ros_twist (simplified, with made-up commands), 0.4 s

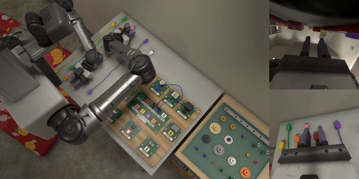R 602 84 49, 90 9 -42, 10 -100 0, 25. L 174 39 47, -90 -9 -42, 10 -100 0, 25. Base. Camera 106 -503 1185, 24 25 -94, 75 -66 1

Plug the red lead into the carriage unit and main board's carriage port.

right_twist: {linear: {x: -0.002, y: -0.001, z: -0.052}, angular: {x: 0.00, y: 0.00, z: 0.02}}
right_gripper: {position: 0.025}
left_twist: {linear: {x: 0.003, y: 0.002, z: -0.048}, angular: {x: 0.02, y: -0.01, z: 0.02}}
left_gripper: {position: 0.025}
cmd_vel: {linear: {x: 0.000, y: 0.000}, angular: {z: 0.000}}
